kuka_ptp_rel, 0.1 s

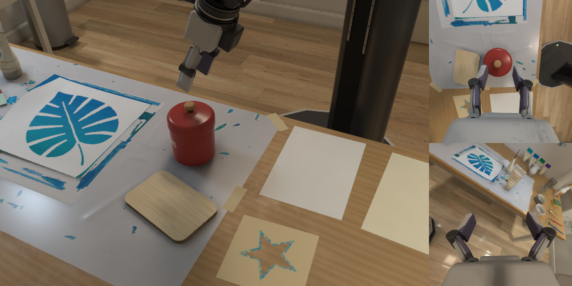R joints 116 39 92 72 -50 -3, 615 -341 1002, 51 73 -46, 85 -33 42, 96. L joints 125 35 108 12 -7 -92, 530 368 942, 25 -26 -93, -75 -66 -1, 50. Torso joints 766. Camera 685 1013 1364, -21 -72 -66, -95 31 -4

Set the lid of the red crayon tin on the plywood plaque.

R: PTP_REL {A1 -0.06, A2 -0.02, A3 -0.06, A4 0.02, A5 -0.04, A6 0.01}
L: PTP_REL {A1 -0.25, A2 -0.16, A3 -0.56, A4 -2.89, A5 -0.60, A6 2.67}
